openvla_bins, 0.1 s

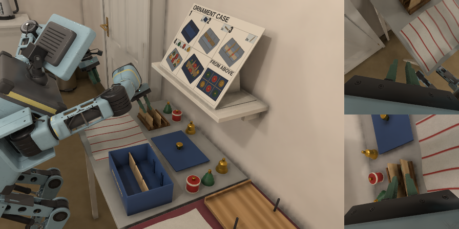R -125 -27 1393, 41 85 31, -84 49 -23, 22. L -410 -183 1507, 31 89 34, -36 44 -82, 22. Base. Camera 1587, 7 -85 -52

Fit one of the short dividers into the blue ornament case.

129 135 129 124 123 136 50 128 128 128 128 128 128 50 128 128 128
